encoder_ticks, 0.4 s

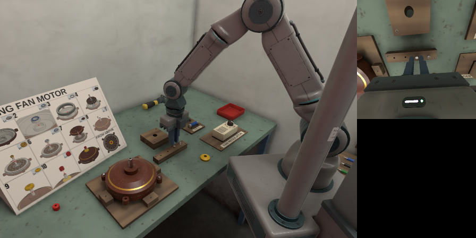R joints -58 32 -1 112 2 36 19, 313 392 58, -1 0 -100, 60 -80 0, 14. Torso joints 514. Camera -415 515 590, 85 -16 -51, -16 -99 5
1389,2417,2034,3326,2070,2456,2260,14,514

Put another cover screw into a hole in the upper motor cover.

1391,2426,2035,3321,2070,2451,2259,17,514
